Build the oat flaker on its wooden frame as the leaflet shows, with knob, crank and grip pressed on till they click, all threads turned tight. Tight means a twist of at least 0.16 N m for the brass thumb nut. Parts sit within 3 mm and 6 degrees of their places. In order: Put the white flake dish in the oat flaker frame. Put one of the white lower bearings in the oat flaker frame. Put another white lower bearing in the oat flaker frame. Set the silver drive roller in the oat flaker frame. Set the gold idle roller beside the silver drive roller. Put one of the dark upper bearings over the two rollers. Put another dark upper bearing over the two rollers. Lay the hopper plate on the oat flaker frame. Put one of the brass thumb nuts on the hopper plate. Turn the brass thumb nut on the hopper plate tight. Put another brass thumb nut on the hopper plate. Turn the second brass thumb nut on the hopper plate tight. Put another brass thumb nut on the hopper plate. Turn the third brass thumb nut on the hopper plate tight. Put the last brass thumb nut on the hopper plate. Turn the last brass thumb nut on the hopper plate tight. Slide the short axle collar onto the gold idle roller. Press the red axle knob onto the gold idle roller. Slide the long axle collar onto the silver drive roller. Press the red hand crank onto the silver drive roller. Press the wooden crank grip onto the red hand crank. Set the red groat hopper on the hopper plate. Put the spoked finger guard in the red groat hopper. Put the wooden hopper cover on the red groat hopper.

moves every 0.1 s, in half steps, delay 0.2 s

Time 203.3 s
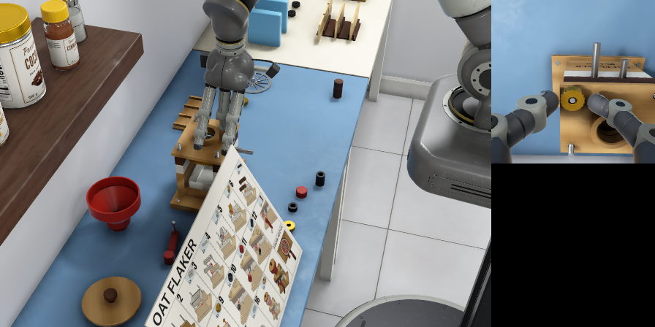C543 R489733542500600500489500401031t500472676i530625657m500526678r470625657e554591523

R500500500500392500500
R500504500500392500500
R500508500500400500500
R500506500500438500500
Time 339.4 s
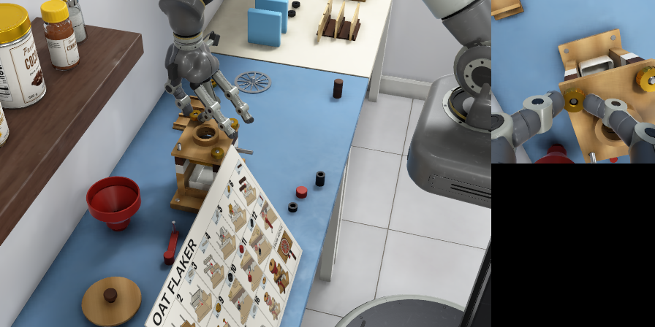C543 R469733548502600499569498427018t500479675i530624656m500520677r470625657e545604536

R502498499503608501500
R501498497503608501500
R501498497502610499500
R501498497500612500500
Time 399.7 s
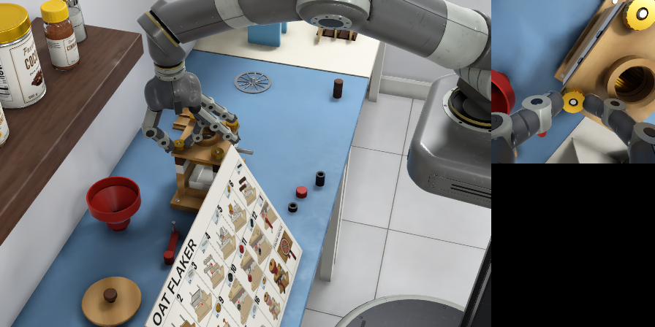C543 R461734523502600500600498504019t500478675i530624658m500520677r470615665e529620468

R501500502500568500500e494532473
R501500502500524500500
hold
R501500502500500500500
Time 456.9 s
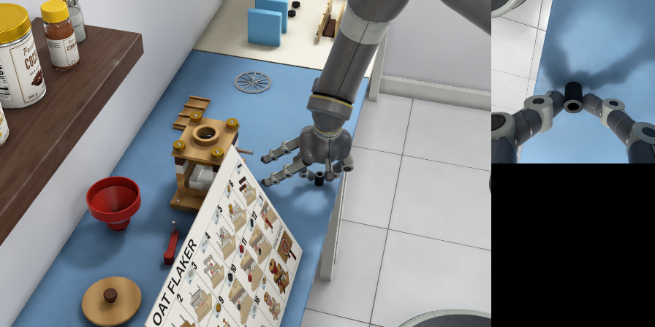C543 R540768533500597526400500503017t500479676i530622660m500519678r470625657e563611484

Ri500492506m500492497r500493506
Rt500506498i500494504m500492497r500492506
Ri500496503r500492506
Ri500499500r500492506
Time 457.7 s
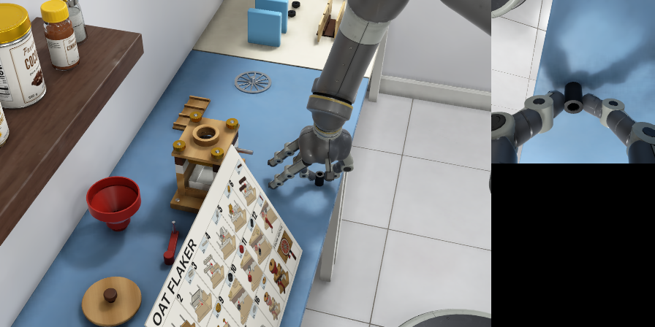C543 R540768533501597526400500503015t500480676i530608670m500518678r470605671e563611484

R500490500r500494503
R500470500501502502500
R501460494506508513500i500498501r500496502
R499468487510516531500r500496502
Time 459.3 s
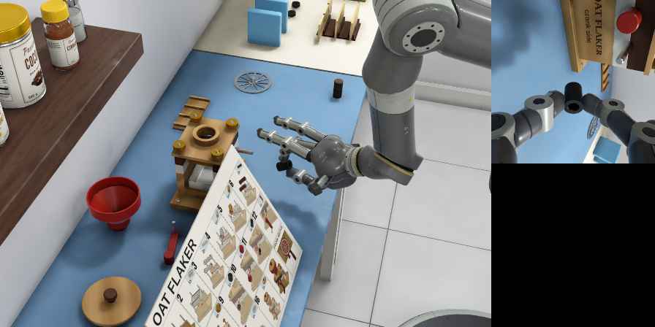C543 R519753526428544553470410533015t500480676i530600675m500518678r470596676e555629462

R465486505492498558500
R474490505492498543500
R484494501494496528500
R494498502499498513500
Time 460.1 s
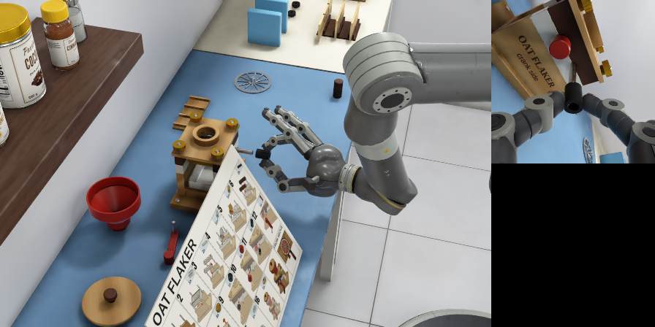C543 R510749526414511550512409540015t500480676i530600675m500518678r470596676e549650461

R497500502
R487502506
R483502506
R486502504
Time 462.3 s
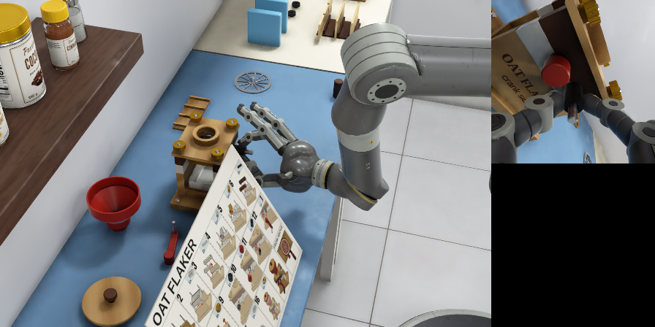C543 R497749531414511551512409540015t500480676i530599675m500518678r470595676e548648465

Rt500499500i500501500m500501500r500501500
Rt500498500i500501500m500502500r500501500
Rt500497500m500503500
Rt500495500m500504500
Rt500495500i500512493m500504500r500514492
Rt500496500i500514491m500503500r500521487
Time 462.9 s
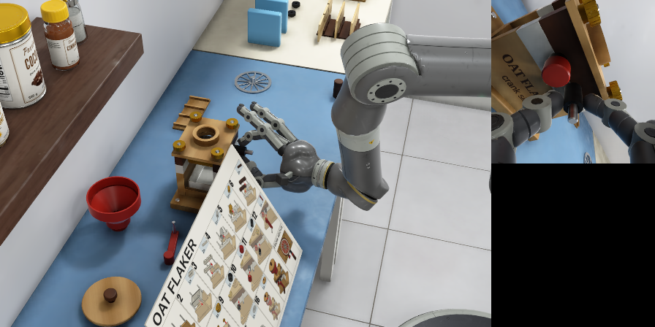C543 R497749531414511550512409540022t500477676i530600675m500522678r470596676e548648465

Ri500512492m500502500r500520487
Ri500513490r500514490
Rt500499500m500501500r500509493
Ri500511491r500506495
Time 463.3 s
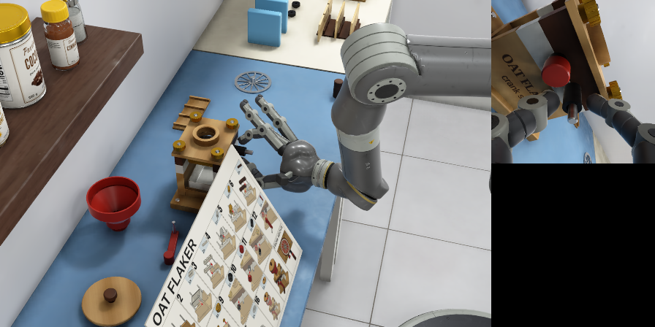C543 R497749531414511550512409540029t500473676i530613667m500525678r470618663e548648465

Ri500505496r500503497
Ri500504496
hold
R504500500t500498500m500502500r500504496
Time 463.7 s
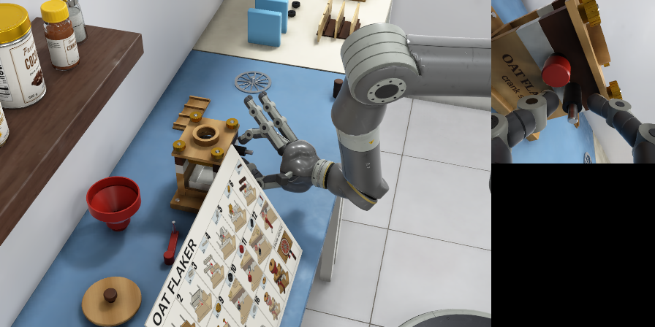C543 R497749531414511550512409540030t500472676i530622659m500525678r470622659e548648465

R523500492
R544500486
R548498486501500497500
R539496487502500492500
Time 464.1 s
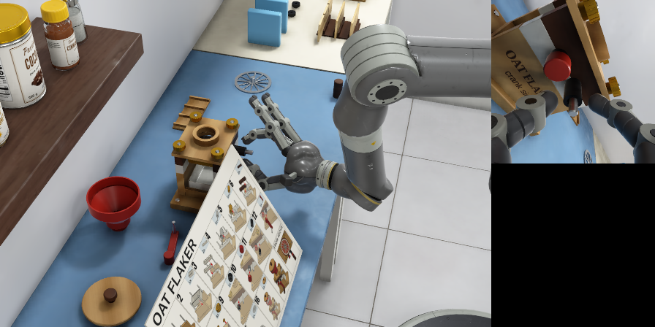C543 R502749529414511550512409541033t500471676i530624657m500527678r470622660e548649464

R519488485505498475500
R501480480507494460500
R484468475507492455500
R470458467504492457500
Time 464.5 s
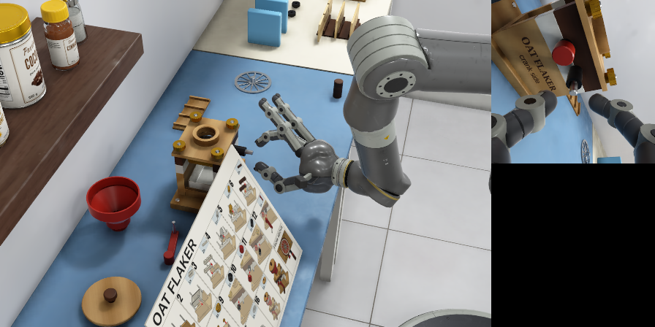C543 R507747525416524549495407537034t500470676i530624657m500527678r470622659e552637462

R459454465501492461500
R454452465500490462500
R455450470498488463500
R457452473495488465500
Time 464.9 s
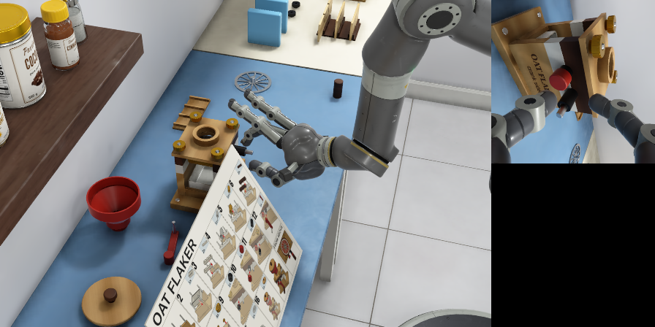C543 R499738518424547544465412533034t500470676i530624657m500527678r470622659e565611463

R457456478493486467500
R455458481490484466500
R453464485490484466500
R451470486493482467500
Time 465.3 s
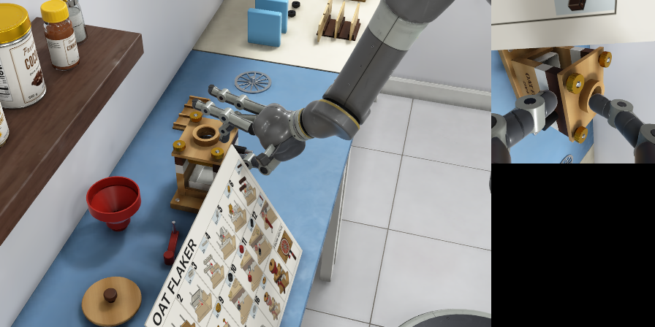C543 R489729512434567534441425531034t500470676i530624657m500527678r470622659e578596467

R448480488495478465500
R441490490495476463500
R436506486497474462500
R436522474497472462500
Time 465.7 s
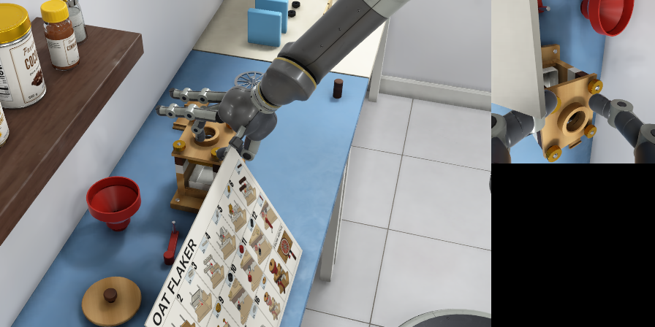C543 R477724509449583522419445522034t500470676i530624657m500527678r470622659e577596471

R441542457497470462500
R446558445497470466500
R455566434498474471500
R465568427497476473500
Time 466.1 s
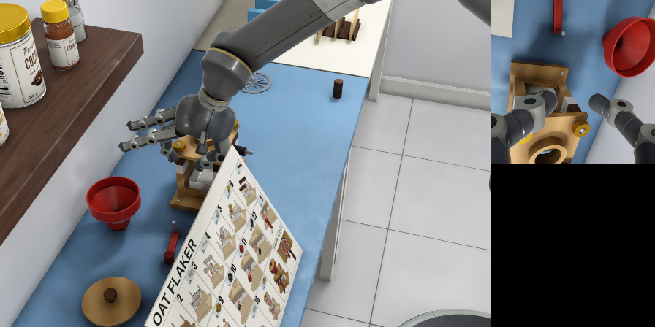C543 R464733501471595512404471502034t500470676i530624657m500527678r470622659e563611475

R472568423496476479500
R478568424495478482500
R484570434494478483500
R487572446493478481500
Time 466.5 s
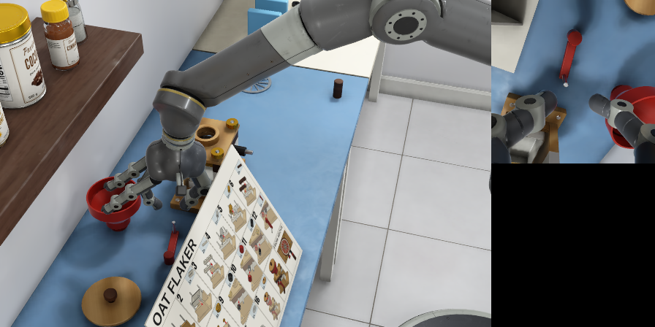C543 R458748484488599506402489485034t500470676i530624657m500527678r470622659e552631473

R492560469493484485500
R496542486494490490500
R498518497
R500506500497498499500
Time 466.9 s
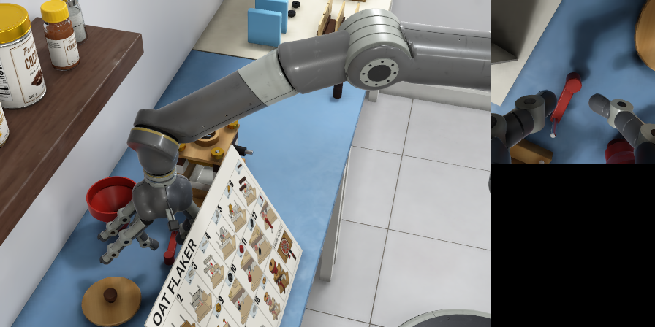C543 R457762476500600501404501472034t500470676i530624657m500527678r470622659e546650474

hold
hold
R500512500
R497526499
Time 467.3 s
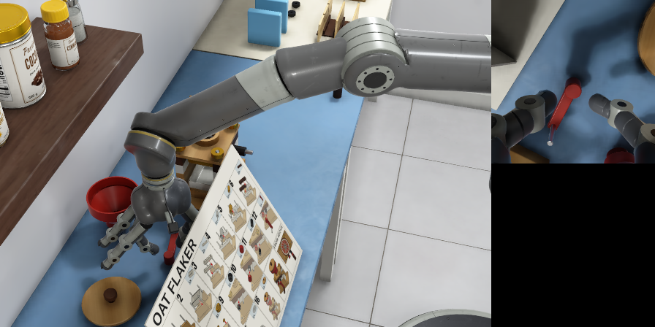C543 R457762476500600500404500472034t500470676i530624657m500527678r470622659e546651475

R497528499
R500522500
R501518502
R501516502
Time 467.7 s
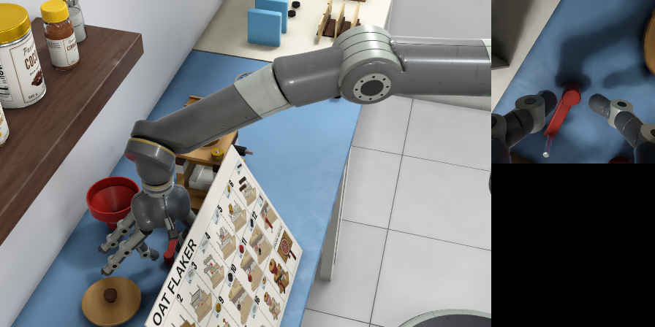C543 R456767476500600500404500472034t500470676i530624657m500527678r470622659e545655475

R500510500
R499502498
hold
hold
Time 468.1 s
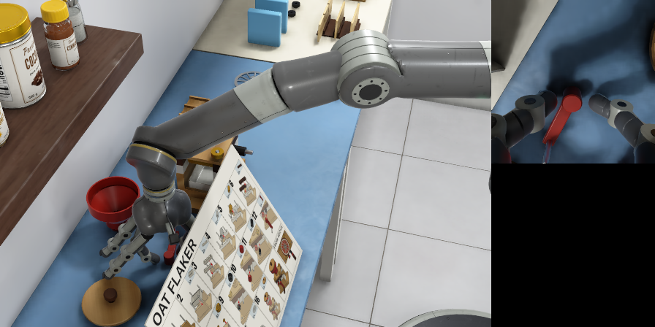C543 R456770476500600500404500472034t500470676i530624657m500527678r470622659e545657475

Rt500505500m500496500r500503497
Rm500495500
Rt500505500m500495500
Rt500505500m500495500r500503497
Rt500505500m500495500
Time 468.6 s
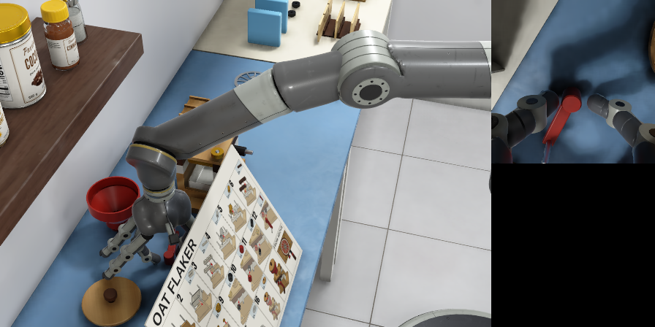C543 R456770476500600500404500472026t500474676i530624657m500524678r470621660e545657475

Rt500505500m500495500
Rt500501500m500499500
Rt500509496i500497503m500486494r500502498
Rt500518492i500493506m500473487r500499501
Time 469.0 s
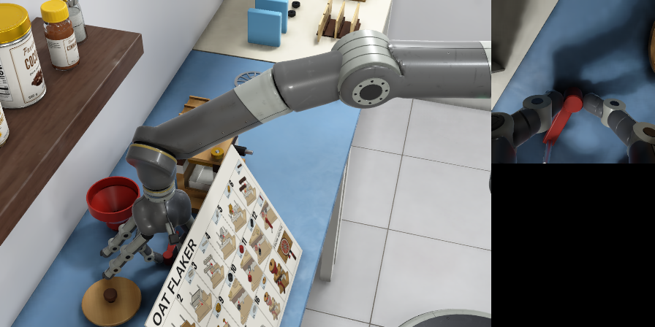C543 R456769476500600500404500472019t500478676i530624657m500520679r470621661e545657475

Rt500524489i500493506m500464481r500495504
Ri500492506r500493505
Ri500492506r500492506
Ri500492506r500492505
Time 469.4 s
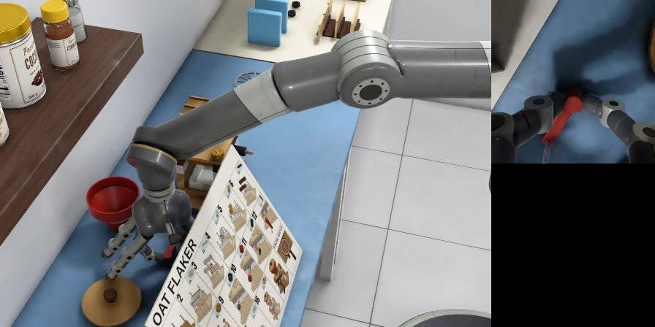C543 R456770476500600500404500472015t500480675i530617663m500518677r470615665e545657475

Ri500492505r500492505
Ri500492505r500494504
Ri500492505r500493504
Ri500492505
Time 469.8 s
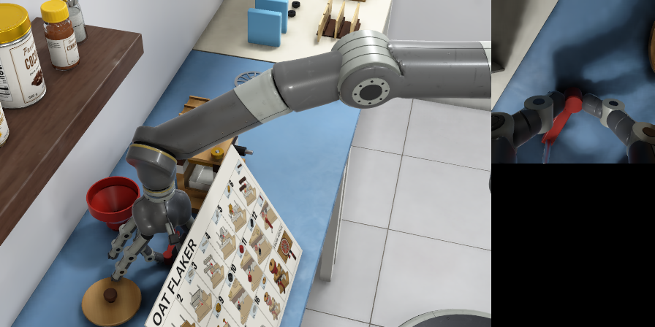C543 R456770476500600500404500472015t500480675i530607670m500518677r470606671e545657475

hold
Rr500497501
Ri500496502r500497501
Rr500497501
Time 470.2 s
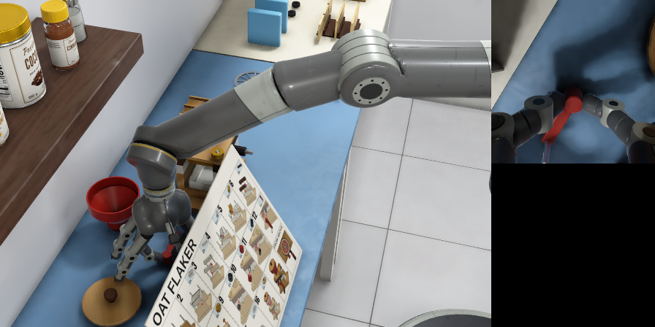C543 R456769476500600500404500472015t500480675i530603673m500518677r470600674e545657475

R503488501502502499500r500496502
R501464502501502502500
R502432506502506506500i500496502r500497501
R504408514503514512500
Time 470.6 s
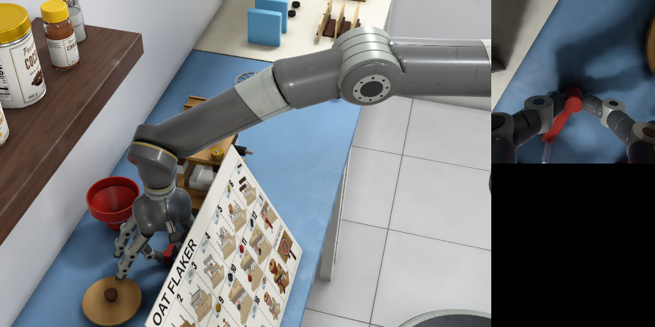C543 R456766476499600500404499473015t500480675i530600674m500518677r470596676e546653475

R506400525502520518500
R507402541501522523500e544384498
R509408556498524527500i500498501e550390508
R514416567497526528500e555398519
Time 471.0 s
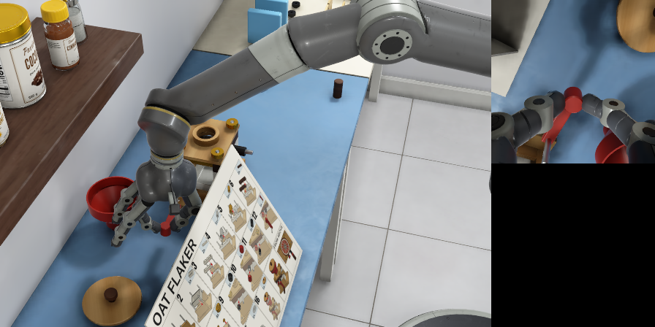C543 R457746481485599502402486486015t500480675i530598675m500518677r470594676e553629474

R523424573494528532500e559402526
R531430575494532535500
R542440573492536536500
R551452565491536539500
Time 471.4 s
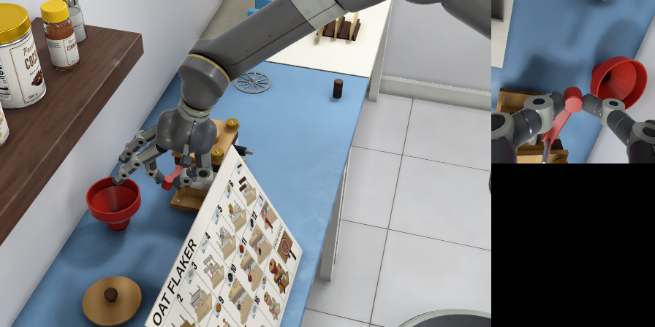C543 R461728497462592504408461508015t500480675i530596676m500518677r470594676e566606480

R558468553493536538500
R562482541497534535500
R565498527497530533500
R566508517496528531500
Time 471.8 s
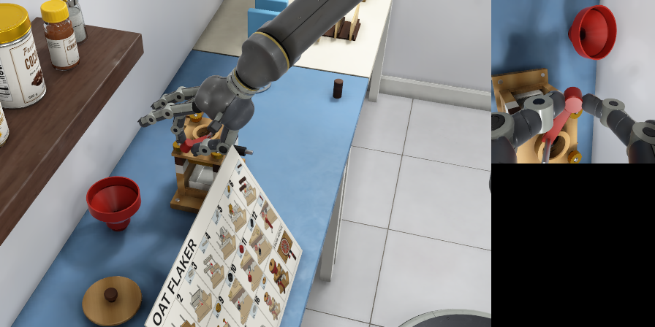C543 R473720509439578513429439534015t500480675i530596676m500518677r470594676e580593489

R564516514493526530500
R560526509490524533500
R555534508486522533500
R550540508481520533500
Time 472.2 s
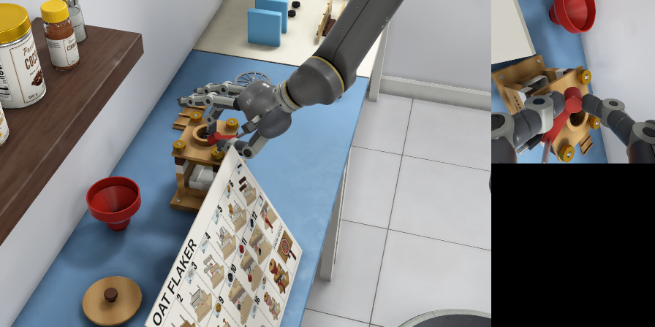C543 R487723513426563523454427550015t500480675i530596676m500518677r470594676e583592499

R546544509477518534500
R543548511475516535500
R539548516475514535500
R537550517475514535500
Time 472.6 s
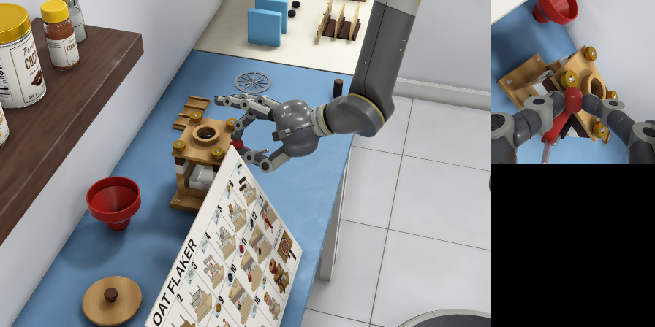C543 R498731515416547526481428567015t500480675i530596676m500518677r470594676e574603511

R535550521474512538500e452624585
R530548524475510539500e464636589
R524546527475508539500e487644599
R520544532476506541500e510654605
